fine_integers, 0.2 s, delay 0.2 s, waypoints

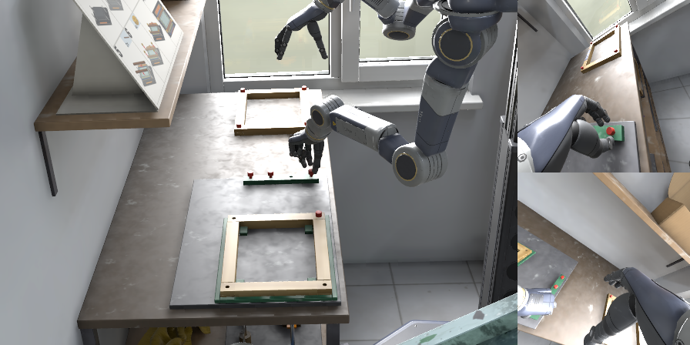R 432 -232 338, 0 0 -100, 100 0 0, 96, tips 15 -12 123, 21 106 124, 4 106 125, -13 107 122, -28 104 102. L 406 -135 60, 0 0 -100, -56 83 0, 25, tips 15 -27 125, 24 -67 126, 6 -67 125, -10 -40 66, -21 -40 59. Base. Camera 285 1625 1049, 13 -86 -50, -99 -12 -5
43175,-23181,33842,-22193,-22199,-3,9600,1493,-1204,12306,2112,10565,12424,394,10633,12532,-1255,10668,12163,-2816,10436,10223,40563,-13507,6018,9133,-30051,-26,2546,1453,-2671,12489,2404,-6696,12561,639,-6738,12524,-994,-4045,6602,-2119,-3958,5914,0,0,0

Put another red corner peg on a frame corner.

43150,-23105,33853,-22203,-22210,-2,9600,1492,-1201,12307,2112,10562,12425,393,10631,12533,-1256,10666,12164,-2816,10434,10224,40552,-13497,4952,9058,-30049,-71,1447,1537,-3261,12484,2404,-6096,12561,638,-6321,12521,-1003,-4018,6532,-2089,-3960,5913,-91,-18,-1
